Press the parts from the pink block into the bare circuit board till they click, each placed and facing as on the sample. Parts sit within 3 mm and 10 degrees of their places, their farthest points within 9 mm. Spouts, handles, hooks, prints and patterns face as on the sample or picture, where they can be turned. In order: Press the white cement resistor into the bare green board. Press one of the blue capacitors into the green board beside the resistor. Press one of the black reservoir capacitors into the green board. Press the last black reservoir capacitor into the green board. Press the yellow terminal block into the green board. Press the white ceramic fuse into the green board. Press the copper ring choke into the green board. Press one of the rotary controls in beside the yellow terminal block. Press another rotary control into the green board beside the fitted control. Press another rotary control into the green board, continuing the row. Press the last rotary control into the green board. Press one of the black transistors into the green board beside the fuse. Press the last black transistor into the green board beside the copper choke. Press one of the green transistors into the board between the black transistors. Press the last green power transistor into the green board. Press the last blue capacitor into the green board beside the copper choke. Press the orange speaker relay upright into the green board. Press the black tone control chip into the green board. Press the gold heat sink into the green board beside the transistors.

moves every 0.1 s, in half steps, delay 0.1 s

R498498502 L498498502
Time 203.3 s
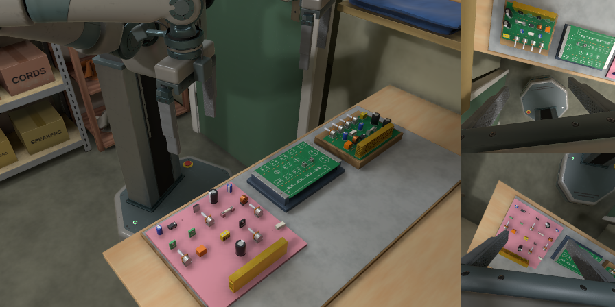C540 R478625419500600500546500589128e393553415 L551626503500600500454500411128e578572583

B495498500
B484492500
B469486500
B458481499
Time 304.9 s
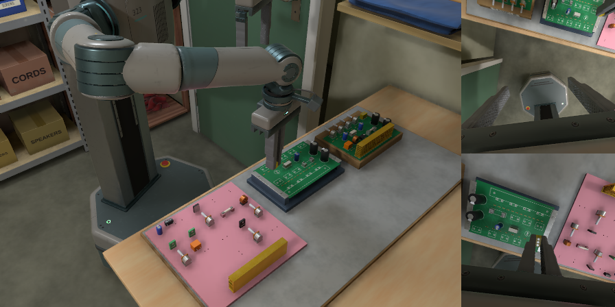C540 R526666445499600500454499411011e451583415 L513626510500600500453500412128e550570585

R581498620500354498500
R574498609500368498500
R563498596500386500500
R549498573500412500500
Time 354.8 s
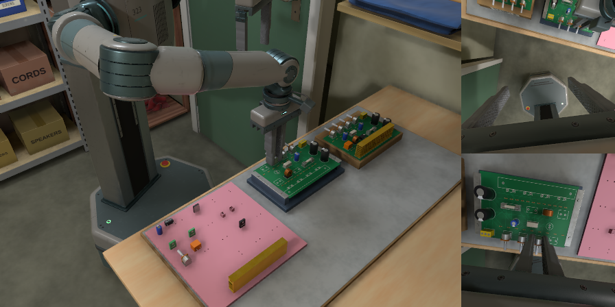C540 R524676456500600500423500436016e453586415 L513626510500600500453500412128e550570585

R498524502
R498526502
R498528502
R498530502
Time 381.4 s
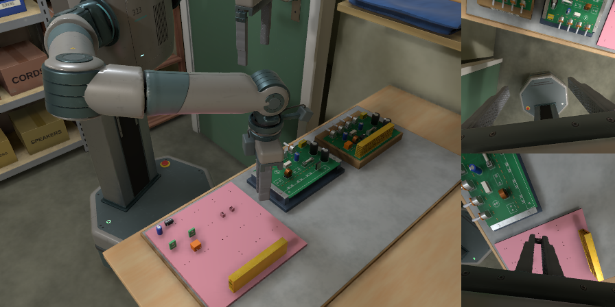C540 R516669419500600500525500403015e433588405 L513626510500600500453500411128e550570585

R556498552500354500500e566512527
R556498552500354500500e566512529
R558498552500356500500e564510531
R556498550500358500500e565510533
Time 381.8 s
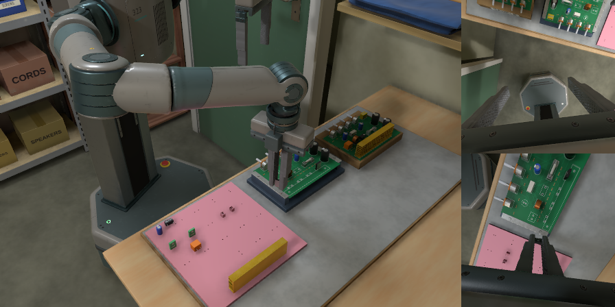C540 R526669428500600500592500462015e445590410 L513626510500600500453500412128e550570585

R554498548500364500500
R547496543500378500500
R541498537500394500500
R530498528500418500500
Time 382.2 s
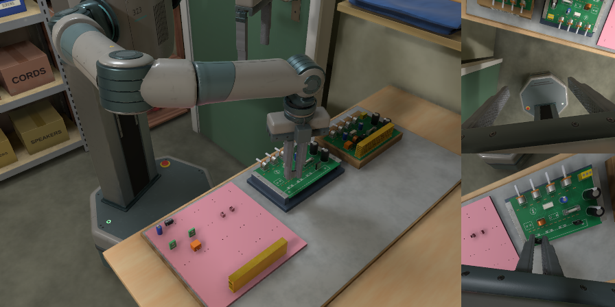C540 R535669435500600500594500534015e454592415 L513626510500600500453500412128e550570585

R522498522500440498500
R513496513500464498500
hold
hold
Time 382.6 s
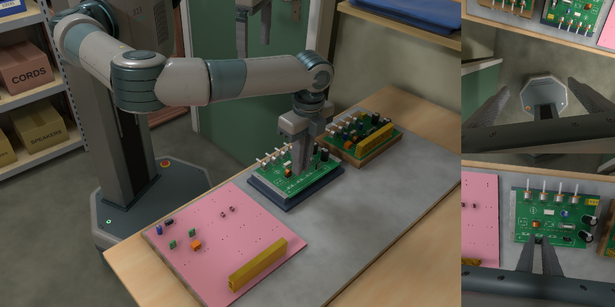C540 R539669438500600500578500562015e456592416 L513626510500600500453500412128e550570585

hold
hold
R498508502
R498516502500500502500
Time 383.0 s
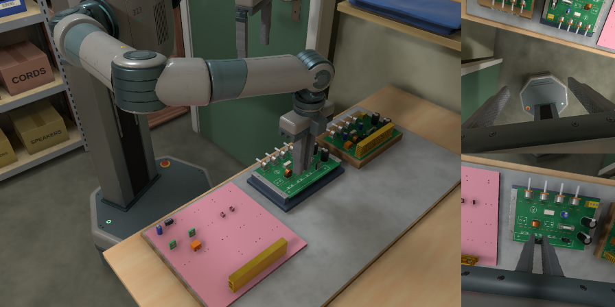C540 R539669438500600500577500564015e456593417 L513626510500600500453500412128e550570585

R498524502
R498526502
R498524502
R498518502
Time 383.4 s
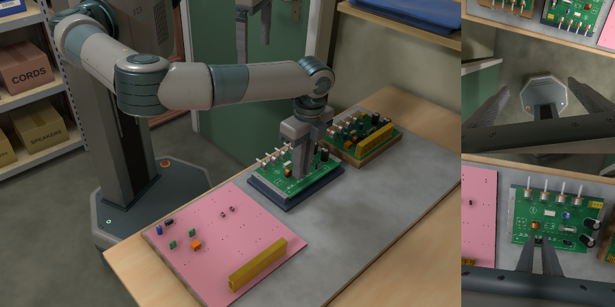C540 R539674438499600500577500564015e457595417 L513626510500600500453500411128e550570585

R498514502
R498510502
R498510502
R500508502
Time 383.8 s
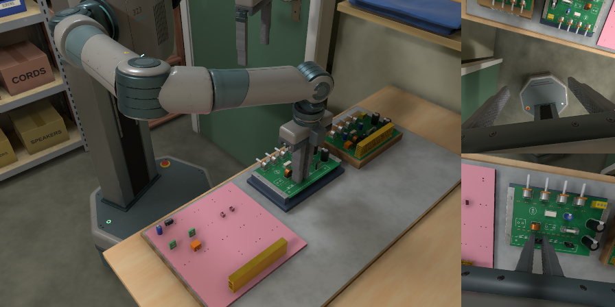C540 R539676438499600500577500564015e457596417 L513626510500600500453500411128e550570585

hold
hold
R498502502
R498500502500500500510
R498500502500500500508
